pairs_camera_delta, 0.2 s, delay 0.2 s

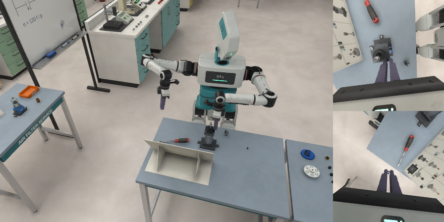R -30 -28 1695, -11 77 63, 21 63 -74, 9. L 337 110 1671, 3 76 65, 29 -63 72, 9. Base. Camera 1348, -3 -76 -65

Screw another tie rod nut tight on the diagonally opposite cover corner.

R: position x=+0 y=+0 z=+0 grip=-9 | L: position x=+0 y=+0 z=-1 rotation rx=+0.1 ry=+4.2 rz=+3.6 grip=+15 | base forward=+0 left=+0 turn_left=+0.0
